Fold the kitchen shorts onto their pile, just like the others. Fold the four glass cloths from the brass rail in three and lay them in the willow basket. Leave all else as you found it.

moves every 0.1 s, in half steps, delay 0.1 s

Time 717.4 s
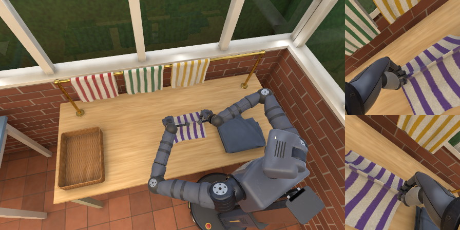C560 R562803413490599504480494598000t515537625i521553626m504551625r487547621l472549609e643732415 L508803401508599507521505402000t514460625i523448626m503447626r487453621l472451609e488763297

R500488500 L500488500
R500486500 L500486498
R502482500 L500482498
R502480500 L500480500
R500480500 L500480500
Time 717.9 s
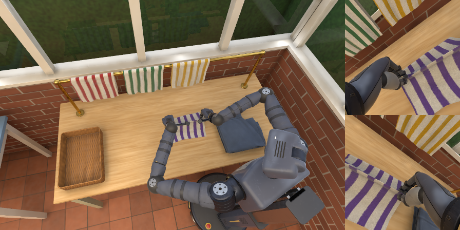C560 R562798413490599504480494598000t515537625i521553626m504551625r487547621l472549609e644730415 L508799401508599507521505402000t514460625i523448626m503447626r487453621l472451609e487761297

R500482500 L500482500
R500486500 L498486500e496488500
R500492500 L498490500
hold
R502500500
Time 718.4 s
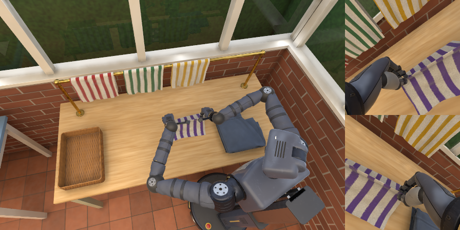C560 R562795413490599504480494598000t515537625i521553626m504551625r487547621l472549609e644728415 L508795401508599507521505402000t514460625i523448626m503447626r487453621l472451609e486759298

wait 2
R502504498 L502504498
R502512498 L502512496
R502522496 L502522496
R501528494 L499528494
R501534492 L501534494
R501538492e490518497 L501538492
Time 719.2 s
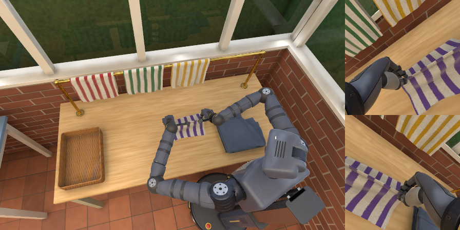C560 R562800412490599504480494598000t515537625i521553626m504551625r487547621l472549609e643732415 L508800400508599507521505402000t514460625i523448626m503447626r487453621l472451609e487762296

R501540494e490514497 L503542492
R501540494e492520497 L501540494
R501536494 L503536494
R501530494 L503530494
R501522494 L502522496
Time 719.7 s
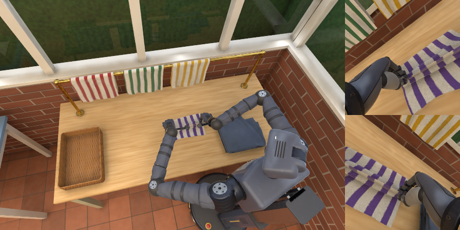C560 R562811410490599504480495598000t515537625i521553626m504551625r487547621l472549609e641737414 L509811398508599506521505402000t514460625i523448626m503447626r487453621l472451609e488766293

R502516496 L500516498
L502508498
hold
hold
R500500500
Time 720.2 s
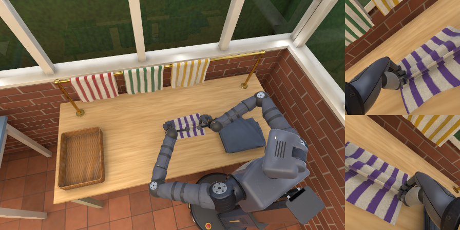C560 R562813409490599504480494598000t515538625i521553626m504552625r487547621l472549609e641739414 L509813398508599507521505402000t514460625i522448626m503447626r487452621l472451609e489766293

Rt502523491m500495498 Li497513495
R500498500t501513494i500496497m500502499r499507502l498507501 Lt502487495i498505498m501500499r500493502l498493501
R500496500t500494499i501513501m499515501r499518502l498519502 L500498500t501507499i499489500m501488500r499483502l498484502
R500494500t500481500i500521500m500520501r499523501l500526500 L498496500t501521500i499480500m501483500r500474501l500473500
Rt500476501i500524500m500516500r500522499l502521499 L498494500t501525500i499477499m501479500r500481500
R500496500t500483501i500514499m500513500r502513499 L500494500t500518500r501491498
R500494500t500493500i500505499r501507499l501505499 L502494500i500493499r501494499l501494499
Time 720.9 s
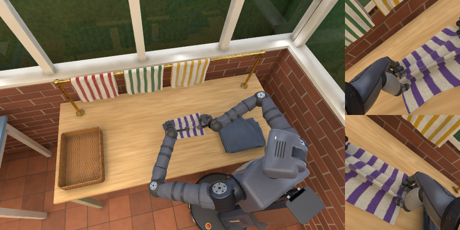C560 R562812409490599504480494598043t515517624i521577626m504574625r487575622l472577610e641738414 L509812398508599506521505402043t515482624i521424625m504424625r487428622l472423609e488766293

R500494500t500499500m500504500 L502494500t500501500m500498500
R500494500 L500492500
R502484500r500501500 L500484500
R502472498 L500472500
R500456498e504470503 L502456498
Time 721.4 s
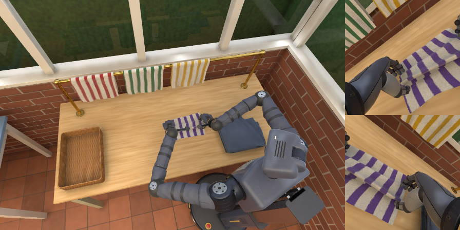C560 R562808409490599504479494598044t515517624i521576625m504576625r487577622l472578609e642736415 L509808398508599507521505402044t515483624i521423625m504424625r488423622l472421609e488765293

R500448496e500464502 L502446496
R501450492 L501450494
R505460487 L503462488
R507478475 L507478475
R509492461 L509492461e490488465
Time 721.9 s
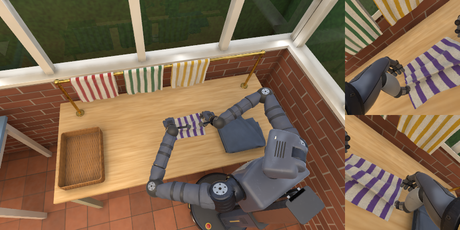C560 R563798405490599504480494598044t515517624i521576625m504576625r487577622l472578609e643730415 L510798394508599507521505402044t515483624i521423625m504424625r488423622l472421609e485761291

R511500442 L511500442e488486449
R512502434 L514502432
R512506434 L514506436500500500500
R511512442e471514491 L511512444
R510520452e473516491 L510520452
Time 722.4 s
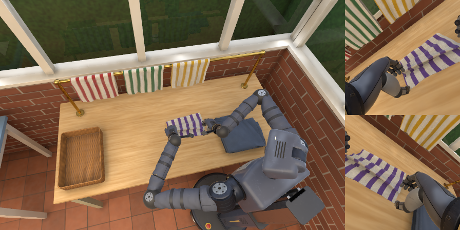C560 R566799389490599504480494598044t515517624i521576625m504576625r487577622l472578609e636733414 L513800378507599507521505402044t515483624i521423625m504424625r488423622l472421609e483758277

R509526461e477518493 L509526461
R507524471e483520494 L507524471
R504516479e487512495 L504516481
R503508490 L503508490
hold
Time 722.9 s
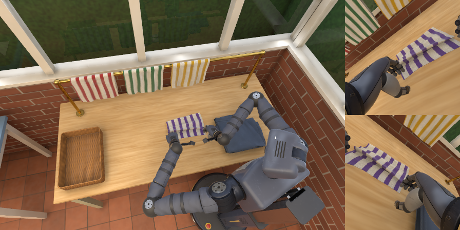C560 R568804383490599504480494598044t515517624i521576625m504576625r487577622l472578609e632736412 L515804372508599507521505402044t515483624i521423625m504424625r488423622l472421609e483757270

hold
hold
R497502506 L499502506
R495506513 L497506512
R494510517 L496510519
R490514521 L497514523
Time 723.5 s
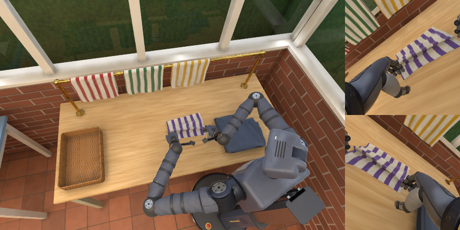C560 R567805385490599504480494598044t515517624i521576625m504576625r487577622l472578609e633737412 L514805373508599507521505402044t515483624i521423625m504424625r488423622l472421609e484758272

R491520523 L495518523
R492522521 L495522523
R494526517 L496526517
R495528513 L499528510
R497528508e498510498 L499528506
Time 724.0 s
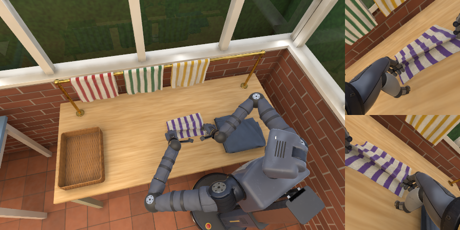C560 R565811390491599503480495598044t515517624i521576625m504576625r487577622l472578609e634740412 L513811379508599507521505402044t515483624i521423625m504424625r488423622l472421609e485762276

R500524504 L499526506
R500520502 L500520504
R500514500 L500514502
R500508500
hold
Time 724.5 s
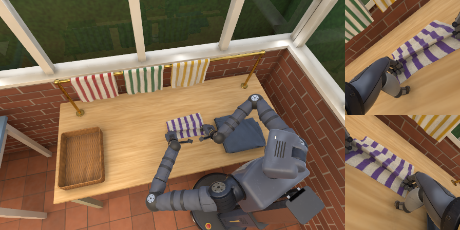C560 R565816391490599504479494598044t515518624i521576625m504576625r487577622l472578609e633742412 L513816380508599507521505402045t515483624i521423625m504424625r488423622l472421609e486764277

hold
R500506500t500504500i500496500m500496500r500496500l500496500 L500506498t500495500i500504500m500505500r500505500l500505500
R502506498i500495500m500495500r500495500l500495500 L500506496t500494500l500506500
Rm500495500r500495500l500495500 L500506496i500504500m500505500r500505500l500506500
R502506498t500504500i500496500m500495500r500495500l500495500 L500506498t500495500i500504500m500505500r500505500l500506500
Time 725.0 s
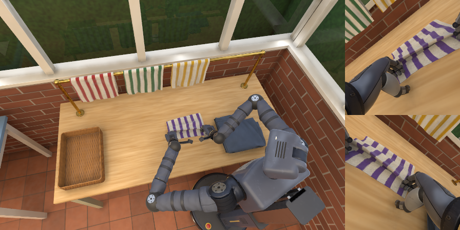C560 R565816390490599503479495598036t515520624i521571625m504571625r487572622l472573609e633742412 L513816379508599507521505402036t515480625i521428625m504429625r488429622l472427609e486764277

Rt500504500i500496500m500495500r500495500l500495500 L500506498t500495500i500504500m500505500r500505500l500505500
R500506498i500496500m500495500r500495500l500495500 L500506498t500495500i500504500m500505500r500505500l500505500
Rt500504500i500496500m500495500r500495500l500495500 L500506498t500494500i500504500m500505500r500506500l500505500
R502506498t500504500i500496500m500495500r500495500l500495500 L500506498t500494500i500504501m500505500r500505500l500505500
Rt500504500i500496500m500495500r500495500l500495500 L500506498t500493500i500504501m500505500r500506500l500505500
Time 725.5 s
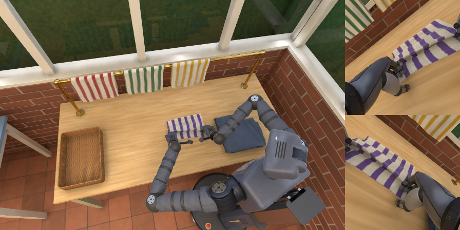C560 R565816389490599503479495598027t515523624i521566625m504565625r487565622l472566609e633742412 L514816378508599507521505402027t515476625i521433625m504436626r488436622l472435609e486764276

R502506500t500505500i500495500m500495500r500495500l500495500 L500506498t500492500i500505500m500506500r500506500l500505500
R502506500t500505500i500495500m500495500r500495500l500495500 L500506498t500492499i500507499m500506499r500506500l501505500
R502506498t500506500i500495500m500495500r500495500l500495500 Lt500491499i500507499m500506499r500506500l501505500
R500506500t500506500i500495500m500495500r500495500l500495500 L498506500t500491499i500506500m500505500r500506500l500505500
Rt500506500i500495500m500495500r500495500l500495500 Li500504500m500504500r500506500l500504500
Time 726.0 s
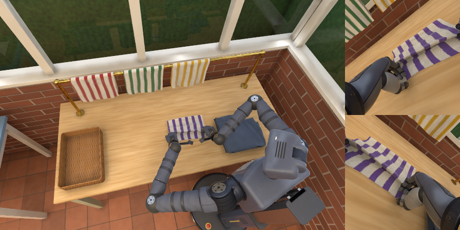C560 R565816389490599504479495598014t515528625i521558625m504556625r487556622l472558609e633743411 L514816378508599507521505402007t515467625i521443625m504445625r488446622l472443609e486764275

Rt500507500i500495500m500495500r500494500l500495500 Lt500494499i500505500m500504500r500506500l500505500
Rt500508500i500495500m500495500r500494500l501495500 Lt500495500i500505500m500504500r500506499l500505500
Rt500508499i500495500m500495500r500494500l501494500 Lt500495500i500505500m500504500l500505500
Rt500509499i500494499m500495500r500495500 Lt500496500i500506499m500504500l500504500
Rt500508499i500494499m500495500 Lt500494500i500506499m500504501
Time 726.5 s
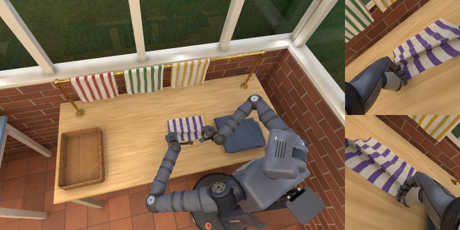C560 R565816389490599504480494598001t515535625i521552626m504550625r487548622l473550609e633743411 L514816378508599507521505402000t515462625i521449626m504451625r488453621l472450609e486764275

Rt500506499m500501500 Lt500493500
Rt500512496i499494498m500497499 Lt500492499
Rt501521493i499490496m500495497 Lm500501499
Rt502526490i498486494m501492497 Lt502484494i499507497m500504498
Lt503477490i499511495m500506496
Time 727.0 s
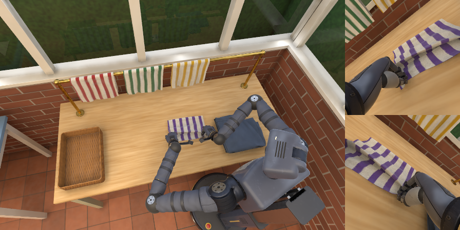C560 R565816389490599504480494598000t515537625i521551626m504549625r487547622l473549609e633743411 L514816378508599507521506402000t514460626i521451625m504453625r488453621l472451609e486764275

Lt503474489i498513495m500506497
hold
hold
R502502498 L498500500
R502498498 L498496498
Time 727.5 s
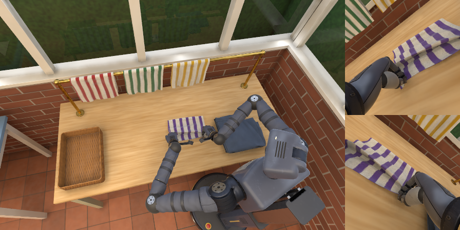C560 R565816389490599504480494598000t513537625i517552626m505548625r487547622l473549609e633742411 L514816378508599507521505402000t513458625i518450625m503454625r488453621l472451609e486764275

R502490498 L498488498
R502482498 L500480498t504477490
R502476498e498480502 L502476498
R502474498 L502474498
R500472496 L500474496
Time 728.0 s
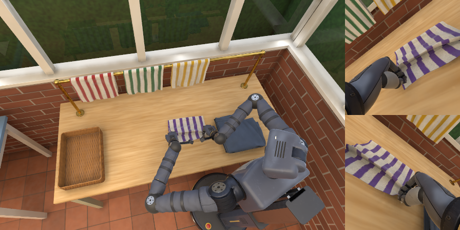C560 R565810388490599504480494598000t513537625i517552626m505548626r487547622l473549609e633739412 L514810377508599507521505402000t513457625i518450625m503454625r488453621l472451609e485762275

R500472498 L500474498t502499500i503500500m501496501r500496500l500496500
R502476498 L502474498
R502480498 L502478498m501496500
R500484500 L500484498t501495499i501503499m500499500
R500488500 L500488500t501496499
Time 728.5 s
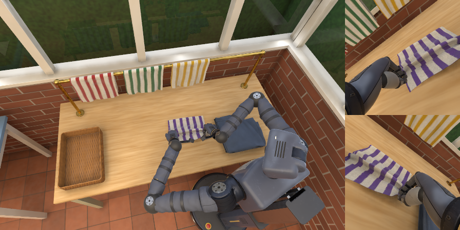C560 R565804388490599504480494598000t513537625i517552626m505548626r487547622l473549609e633736412 L514805377508599507521505402000t515458625i521448626m504450625r488449621l472447609e484760275

L500494500
Lt501497499
Li500502499
hold
Li499503499
Li499503499
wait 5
Li500502499
Lt500497498
hold
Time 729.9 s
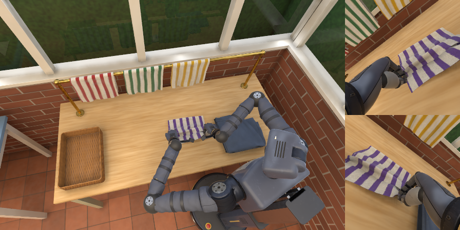C560 R565804388490599504480494598000t513537625i517552626m505548626r487547622l473549609e633736412 L514804377508599507521505402000t515458625i521448626m504450625r488449621l472447609e484760275

Li500503499
Lt500495498m500500499
Li500503499
hold
hold
hold
hold
hold
hold
hold
hold
hold
hold
hold
hold
hold
hold
hold
hold
Lt500496499
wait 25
Li500502499
Lt500497498
hold
hold
hold
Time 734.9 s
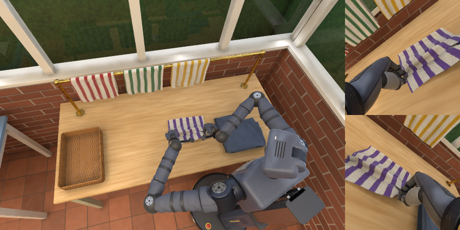C560 R565804388490599504480494598000t513537625i517552626m505548625r487547622l473549609e633736412 L514804377508599507521505402000t514458623i522448625m504450624r488449621l472447609e484760275

Lt500496499
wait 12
Li499503499
hold
hold
L502502500t501500500i500499500m500497501r500497501l500497500
L504504500t500510501i501491501m500489501r500491501l499492501
L508510501t500517501i500486501m500485501r500488500l500485500
L510514501t500517500i500484500m500488499r500485500l501485500
L510516501m500490500e500502502
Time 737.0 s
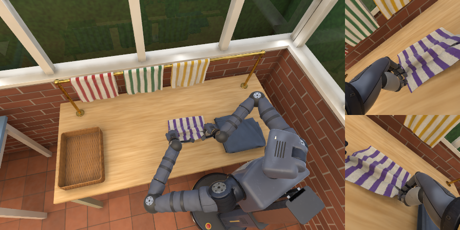C560 R565804388490599504480494598000t513537625i517552626m505548625r487547622l473549609e633736412 L515806377508599507521505402020t514471625i522435626m504437625r488437622l472433609e484761275

L510518501i499495499
L508520501
L506522501t500500501i499501500
L502522502
L502522500t500499500
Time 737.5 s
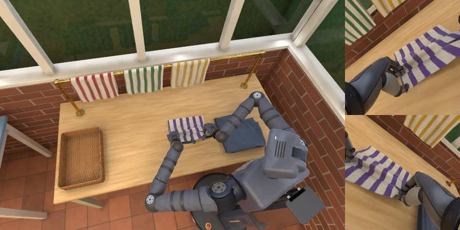C560 R565804388490599504480494598000t513537625i517552626m505548625r487547622l473549609e633736412 L517811377508599507521505402030t515476624i521431625m504431625r488431622l473429609e485763276

L502520500
L500518500
L500514500
L502510500
L500506500
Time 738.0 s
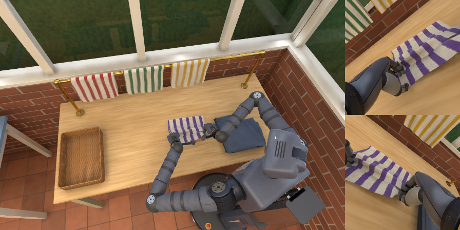C560 R565804388490599504480494598000t513537625i517552626m505548625r487547622l473549609e633736412 L517816377508599507521505402029t515475624i521432625m504431625r488431622l473429609e486764276

hold
hold
Lt501500501
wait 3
Lt501501500
hold
hold
Lt501495500i500504500m500504500r500505500l500504500
Lt500495500i500505500m500505500r500506500
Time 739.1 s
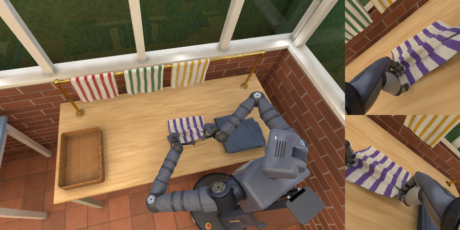C560 R565804388490599504480494598000t513537625i517552626m505548625r487547622l473549609e633736412 L517816377508599507521505402028t515475625i521432625m504432625r488432622l473430609e486764276

L502506500t500495500i500505500m500505500r500506500l500505500
Lt500495500i500505500m500505500r500506500l500505500
L500506500t500495500i500505500m500505500r500506500l500505500
Lt500495500i500506500m500505500r500506500l500505500
Lt500495500i500506500m500505500r500506499l500505500
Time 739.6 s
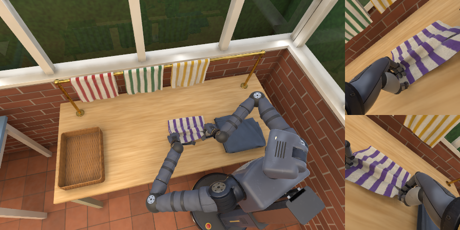C560 R565804388490599504480494598000t513537625i517552626m505548625r487547622l473549609e633736412 L517816377508599507521505402014t515468625i521440626m504439625r488441622l473437609e486764276

Lt500495500i500506500m500505500r500506499l500505500
Lt500494500i500506500m500505500r500506500l500506500
Lt500493499i500507499m500506499l500506500
Lt500495499i500508499m500506500r500505500l500506500
Lt500498499i500508498m500505500r500504500l500506500
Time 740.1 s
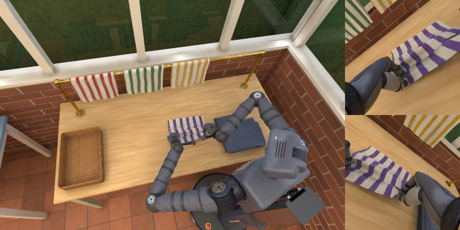C560 R565804388490599504480494598000t513537625i517552626m505548625r487547622l473549609e633736412 L517816377508599507521505402002t515464625i521447626m504447625r488449622l472446610e486764276

Lm500505500
Lt501493498m500502499
Lt502484495i499507497m501503498
Lt503476492i498511496m501504497
Lt503475491i498512495m501505497
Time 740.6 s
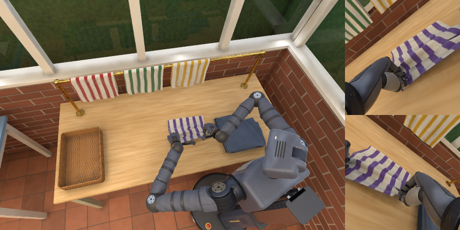C560 R565804388490599504480494598000t513537625i517552626m505548625r487547622l473549609e633736412 L517816377508599507521505402000t515463625i521450625m504449625r488453622l472451610e486765276

hold
Li500514494
Lm500504498
hold
hold
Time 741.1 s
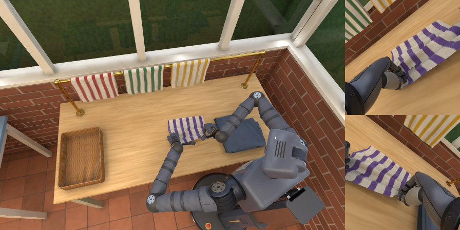C560 R565804388490599504480494598000t513537625i517552626m505548625r487547622l473549609e633736412 L517816377508599507521505402000t515455623i523450626m504452624r488453622l472451610e486765276

hold
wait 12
R500498500 L498496498
R500494500 L498490498
R500492500 L498478500
R500490500 L498470500
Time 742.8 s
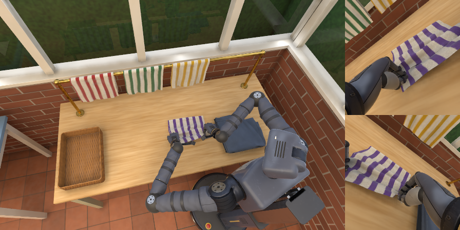C560 R565803388490599504480494598000t514537625i517552626m505548625r487547622l473549609e633735413 L517814377508599507521505402000t515455623i523450626m504453624r488453622l472451610e486764276

R500488500 L498464500
R500486500 L496460500
R500486500 L496458500
R500486500 L496460498i496511495r500496500l500496500
R500488500 L496464500
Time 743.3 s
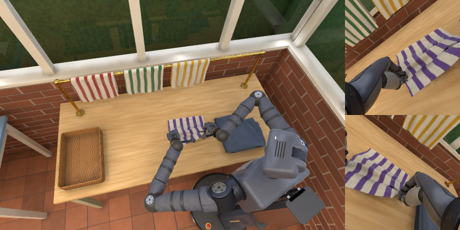C560 R565800388490599504480494598000t514537625i517552626m505548625r487547622l473549609e634734413 L516804377508599507521505402000t515455623i523449626m504453624r488452622l472450609e484760276

R500490500 L498468500t502488494i497510495m500502499
R500492500e498486500 L498474500t501497498i500506498m500499501
R500494500e498488500 L498482500t500503500i501504499m499498501
Li501503499m499498501e498492500
L500498500m499498501
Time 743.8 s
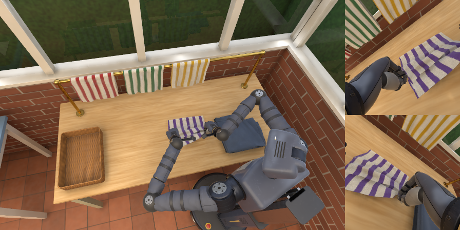C560 R565798388490599504479494598000t514537625i517552626m505548625r487547622l473549609e634731413 L515798377508599507521505402000t515457623i522448626m504452624r488449622l472447610e483758276

L500498500m500498501
hold
hold
hold
Lm500501500
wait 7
Lt501499500i499503500
hold
hold
hold
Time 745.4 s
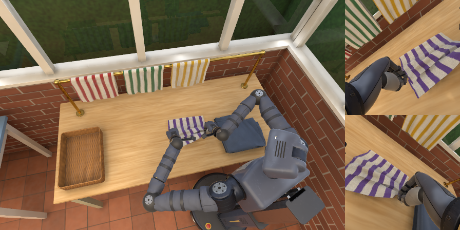C560 R565798388490599504480494598000t514537625i517552626m505548625r487547622l473549609e634731413 L515798377508599507521505402000t514458623i521449626m504451625r488449622l472447610e483757276

Lt501498499
hold
hold
Lt501498500
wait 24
L504502498500498500500t500501500i500500499m500498500r500498500l500498500
L507506495500496502500t500508501i500492501m500492501r500492500l499492500
L511512493500494502500t500515501i500490500m500481503r500485501l500488500
L515516492500494502500t500516501i500484501m501487500r500488500l500488500
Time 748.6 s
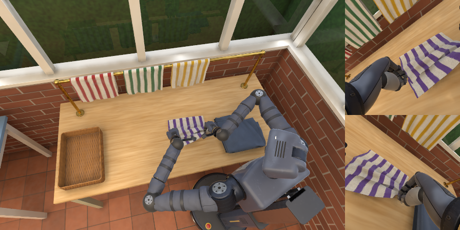C560 R565798388490599504480494598000t514537625i517552626m505548625r487547622l473549609e634731413 L516799376507600507523505403002t514462624i521445626m503446626r488445622l472442610e483758276

L517518490500492504500i500488500m501489499r500491499
L517520490500490504500t500505500r500495499l501493500
L517522490500490504500t501501500i500498499r500496500
L515524490500490504500
L513524492500490504500
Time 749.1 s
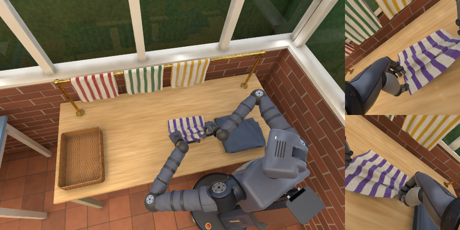C560 R565798388490599504480494598000t514537625i517552626m505548625r487547622l473549609e634731413 L520805373503600508532507405029t515475624i521432625m504431626r488431622l473429610e485763276

L509524495500490504500
L506524497500492502500
L504526500500494502500
L502526500
L500526500
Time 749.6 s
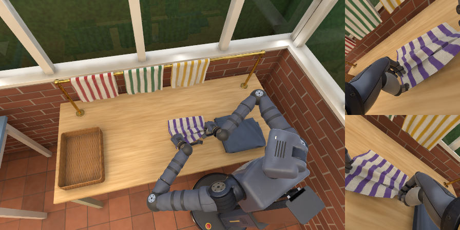C560 R565798388490599504480494598000t514537625i517552626m505548625r487547622l473549609e634731413 L522811373500600508537508408028t515475624i521432625m504431626r488431622l473429610e487767277

L500524500
L500522502
L498516502
L500512502
R500500500 Lt500499500
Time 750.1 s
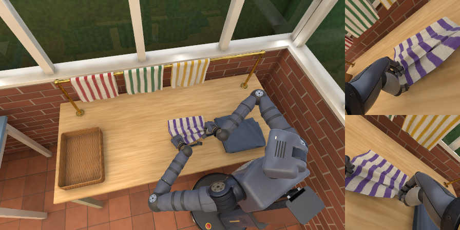C560 R565798388490599504480494598000t514537625i517552626m505548625r487547622l473549609e634731413 L522816373500600509537508408029t515475624i521432625m504431626r488431622l473429610e488769277

hold
hold
Lt501499500
hold
Lt502499500
hold
hold
Lt502499501
hold
hold
hold
Lt503499500
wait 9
Lt503498500
hold
hold
Lt503499500
hold
hold
Lt503499500
hold
hold
hold
hold
hold
Lt503500501
hold
hold
Lt502500501
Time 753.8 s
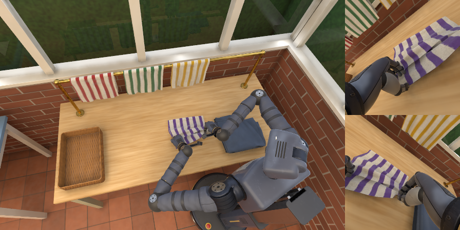C560 R565798388490599504480494598000t514537625i517552626m505548625r487547622l473549609e634731413 L522816373500600508537508408028t515474624i521432625m504431626r488431622l473429610e488769277

Lt502501500
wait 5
L500510500502500502500
L500508500504500502500
R500502500 L500508498506502501500
R502502498 L502506498508504503500t502501501
R502504496 L502504496511506505500
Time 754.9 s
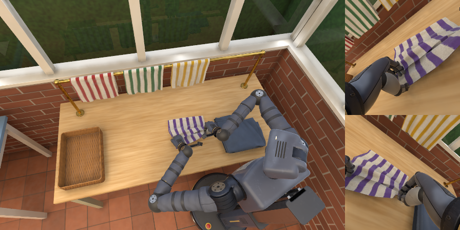C560 R565798387490599504480494598000t514537625i517552626m505548625r487547622l473549609e634731413 L522815373499599511536511407028t516475624i521432625m504431626r488431622l473429610e488769275

R502504496 L502504496513506505500t501501501
R503506496 L501504494513506505500
R503506494 L501506494511506505500
R505508489 L501506492508504503500
R505508487 L503506490504504500500t500503500e497492488
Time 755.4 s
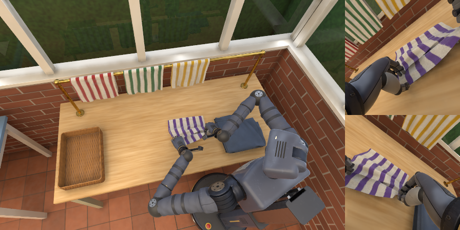C560 R566799386490599504479494598000t514537625i517552626m505548625r487547622l473549609e633733413 L522815372496597522530522407026t516472625i521432625m504431626r488431622l473429610e489768270

R506510485 L503506488500504500500e495488491
R506510483 L502504486500504500500t499506501
R508512479 L504504481500504500500t498507501
R509514475 L504504479t498507501
R511516471 L503504477500504500500t498508501
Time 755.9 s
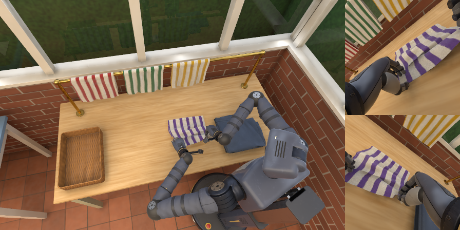C560 R568802380490599504479494598000t514537625i517552626m505548625r487547622l473549609e630736411 L523815368496597523527523407025t516472624i521432625m504431626r488431622l473429610e488766266

R511516471 L503504475t498508501
R509514471 L503506473498504500500t498508501
R509514473 L503506477
R508512479 L502506482t498508501
R505508487 L502506486500502500500
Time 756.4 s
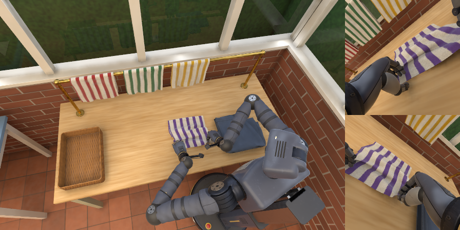C560 R571806373490599504480494598000t514537625i517552626m505548625r487547622l473549609e626741409 L524815363497597523525523406026t515473624i521432625m504431626r488431622l473429610e487763262

R501504494 Lt498509501
hold
R500500500
Lt498509501
Lt499509501
hold
Lt499510502
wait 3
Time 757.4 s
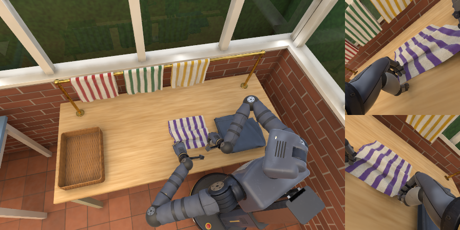C560 R571806372490599504480494598000t514537625i517552626m505548625r487547622l473549609e626741409 L524815362497597523524523406028t515474625i521432625m504431626r488431622l473429610e487762261

hold
Lt499510501
hold
hold
Lt499510500
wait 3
L500506496
hold
hold
Lt499507502
hold
hold
Lt500507501
Lt500507501
